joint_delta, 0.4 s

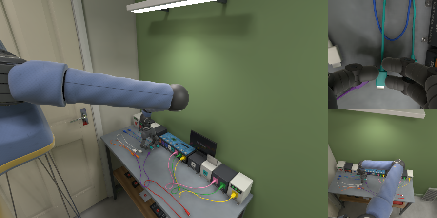R joints 77 30 -111 95 -62 -21 167, 748 -136 26, 14 -2 -99, 96 -24 14, 6, tips 0 -17 158, 15 8 160, -15 15 160. Torso joints 891. Base. Camera 37 -882 814, 69 60 -41, 66 -75 1

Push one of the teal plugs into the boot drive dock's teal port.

R561518505556459559440494t500521487i500483489m500482491 T499 B500500500
